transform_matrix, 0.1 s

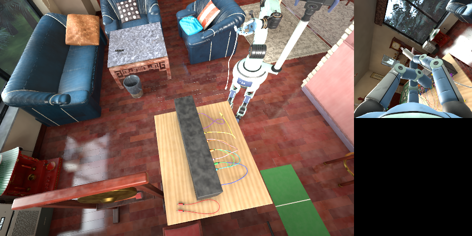R 305 -134 635, 73 -68 1, 1 -1 -100, 13, tips 0 28 99, 7 5 146, -6 5 146. Base. Camera 1341 101 1254, -39 -33 -86, -52 85 -9
matrix: -0.682 0.013 0.731 0.305 -0.731 -0.007 -0.682 -0.134 -0.004 -1.000 0.014 0.635; gripper: 0.013; thumb: 0.000 0.028 0.099; index: 0.007 0.005 0.146; middle: -0.006 0.005 0.146
base: 0.000 0.000 0.000

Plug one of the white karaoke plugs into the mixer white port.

gripper: 0.014; index: -0.008 0.004 0.138; middle: 0.008 0.004 0.139
base: 0.006 0.017 -0.020
